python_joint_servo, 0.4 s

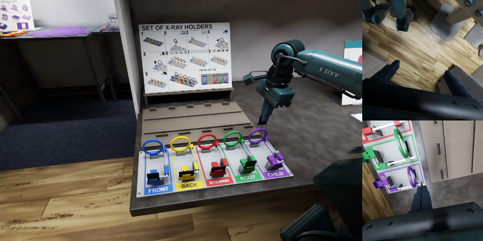R joints 86 87 -80 95 -90 95 -62, 385 -517 117, 1 -1 -100, 94 -35 1, 0. L joints 24 113 -3 124 120 -96 31, 285 379 242, 0 0 -100, 0 100 0, 110. Torso joints 273. Base. Head -29 37. Camera 105 -42 460, 70 -39 -60, -48 -87 0
right.servo_j([1.501, 1.522, -1.400, 1.662, -1.572, 1.666, -1.074])
right.gripper.move(0.000)
left.servo_j([0.422, 1.964, -0.050, 2.172, 2.093, -1.675, 0.537])
left.gripper.move(0.110)
torso.move(0.273)
base.move(0.000, 0.000, 0.000)
head.move(-0.506, 0.647)

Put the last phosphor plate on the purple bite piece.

right.servo_j([1.492, 1.762, -1.366, 2.048, -1.500, 1.676, -0.921])
head.move(-0.504, 0.647)
